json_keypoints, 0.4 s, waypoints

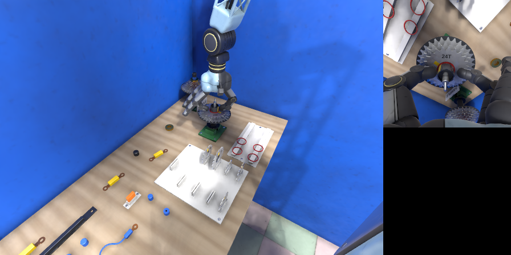R 697 -135 121, 0 0 -100, 50 86 0, 41, tips 0 -33 158, 30 118 162, 0 31 160, -30 118 162. Camera 184 282 597, 64 -39 -66, -53 -85 -1
{"arm": {"points": [696.6, -135.0, 241.2, 681.3, -161.3, 121.2, 711.9, -108.7, 121.1], "thumb": [0.0, -33.4, 157.7], "index": [30.3, 118.0, 162.4], "middle": [0.0, 30.7, 159.8], "ring": [-30.3, 118.3, 162.4]}}

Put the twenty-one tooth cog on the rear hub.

{"arm": {"points": [696.7, -135.1, 254.0, 678.7, -166.0, 134.0, 714.7, -104.3, 134.0], "thumb": [0.0, -40.3, 163.0], "index": [30.3, 124.2, 158.2], "middle": [0.0, 37.8, 164.8], "ring": [-30.3, 124.3, 157.4]}}
